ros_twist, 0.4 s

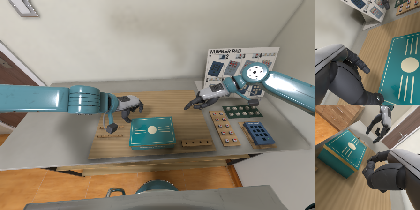R 436 -210 952, 2 20 -98, 7 98 20, 0, tips 33 78 94, 29 110 121, 5 40 64. L 415 77 951, 5 -5 -100, -72 69 -7, 32, tips 15 -14 124, 15 -79 125, 7 -43 74. Base. Camera 146 -5 1351, 62 -4 -78, -6 -100 0

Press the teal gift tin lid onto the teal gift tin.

right_twist: {linear: {x: 0.000, y: 0.000, z: 0.000}, angular: {x: 0.00, y: 0.00, z: 0.00}}
right_gripper: {position: 0.000}
right_thumb: {thumb_x: 0.000, thumb_y: 0.000, thumb_z: 0.000}
right_index: {index_x: 0.000, index_y: 0.000, index_z: 0.000}
right_middle: {middle_x: 0.000, middle_y: 0.000, middle_z: 0.000}
left_twist: {linear: {x: 0.080, y: 0.126, z: -0.001}, angular: {x: -0.10, y: -0.06, z: -0.66}}
left_gripper: {position: 0.032}
left_thumb: {thumb_x: 0.000, thumb_y: 0.000, thumb_z: 0.000}
left_index: {index_x: 0.000, index_y: 0.000, index_z: 0.000}
left_middle: {middle_x: 0.000, middle_y: 0.000, middle_z: 0.000}
cmd_vel: {linear: {x: 0.000, y: 0.000}, angular: {z: 0.000}}
